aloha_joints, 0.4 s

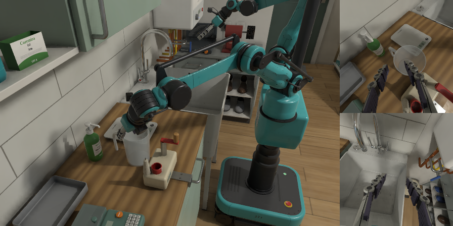R joints 23 -14 111 21 50 150, 504 -296 598, 69 1 -72, 1 -100 0, 60. L joints 52 58 95 37 90 92, 601 651 510, 47 -38 -80, -60 -80 3, 48. Torso joints 162. Camera 234 1313 1089, 24 -79 -56, -96 -28 -2
[0.902, 1.012, 1.662, 0.647, 1.579, 1.604, 0.41, 0.393, -0.242, 1.945, 0.365, 0.877, 2.610, 0.52, 0.162]

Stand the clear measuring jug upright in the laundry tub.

[0.857, 1.040, 1.769, 0.648, 1.552, 1.640, 0.41, 0.393, -0.243, 1.945, 0.365, 0.877, 2.610, 0.52, 0.162]
